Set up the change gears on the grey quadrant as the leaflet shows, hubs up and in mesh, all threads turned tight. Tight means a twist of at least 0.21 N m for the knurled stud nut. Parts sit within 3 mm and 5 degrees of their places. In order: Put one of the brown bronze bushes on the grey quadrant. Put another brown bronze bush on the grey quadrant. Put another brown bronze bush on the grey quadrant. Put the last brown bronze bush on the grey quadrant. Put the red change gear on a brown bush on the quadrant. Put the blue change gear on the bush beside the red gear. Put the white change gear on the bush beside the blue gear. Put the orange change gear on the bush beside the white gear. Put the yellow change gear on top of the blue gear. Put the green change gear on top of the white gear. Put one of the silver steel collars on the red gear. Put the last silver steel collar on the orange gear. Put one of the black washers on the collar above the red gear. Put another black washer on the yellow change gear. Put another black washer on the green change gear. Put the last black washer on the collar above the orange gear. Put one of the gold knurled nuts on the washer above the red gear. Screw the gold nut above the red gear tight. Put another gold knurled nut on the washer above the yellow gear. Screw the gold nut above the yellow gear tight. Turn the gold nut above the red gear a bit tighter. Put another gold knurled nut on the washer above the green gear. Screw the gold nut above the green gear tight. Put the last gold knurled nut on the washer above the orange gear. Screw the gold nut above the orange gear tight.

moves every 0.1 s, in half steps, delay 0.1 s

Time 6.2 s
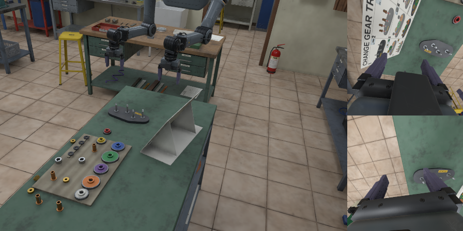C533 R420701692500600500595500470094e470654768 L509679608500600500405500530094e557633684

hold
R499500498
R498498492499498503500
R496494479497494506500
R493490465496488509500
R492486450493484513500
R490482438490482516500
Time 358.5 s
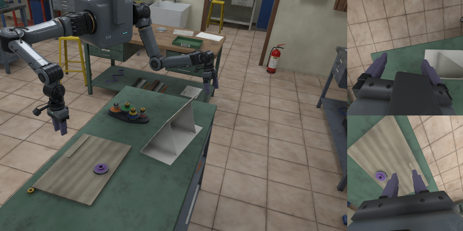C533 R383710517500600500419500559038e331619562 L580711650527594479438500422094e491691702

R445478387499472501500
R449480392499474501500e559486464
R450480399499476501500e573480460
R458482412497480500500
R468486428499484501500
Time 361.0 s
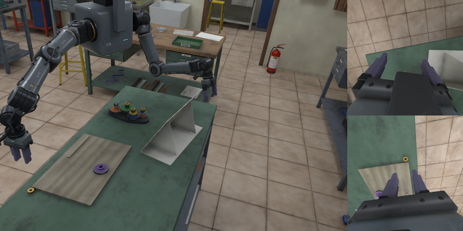C533 R361715472501600500404501527038e372632546 L580725650527594479438500422094e491702703

R500538500e500538500 L500538500e500540500
R500538500e500538500 L500538500e500540500
R500540500e500540500 L500540500e500540500
R500542500e500540500 L500540500e500540500
R499538499e500540500 L500538500e500540500
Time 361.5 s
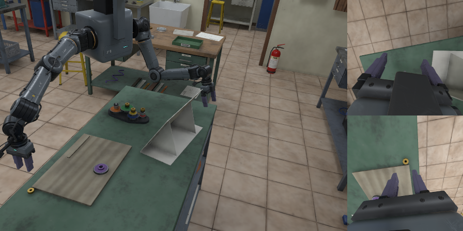C533 R361726472501600500404501527038e372643546 L580736650527594479438500422094e491713703

R499538499e500540500 L500540500e500540500
R500536500e500538500 L500536500e501540499
R501526501e500532500 L500526500e503536497
R500512500e500516500 Le503520497
Re500504500 L501502499
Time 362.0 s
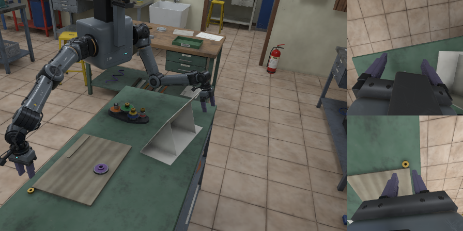C533 R361735472500600500404501527038e372653546 L580745650527594479438500422094e491724703

hold
hold
L499502501
R500502500
R500518500
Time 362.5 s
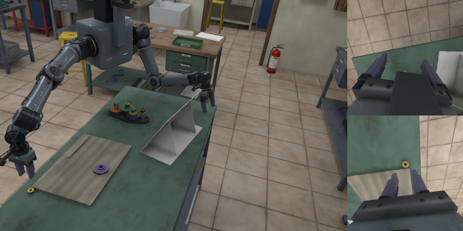C533 R361735472501600500404501527038e372654546 L580745650527594479438500422094e491724702

R500542500
R500568500
R500584500501500501500
R500580500
R499566499
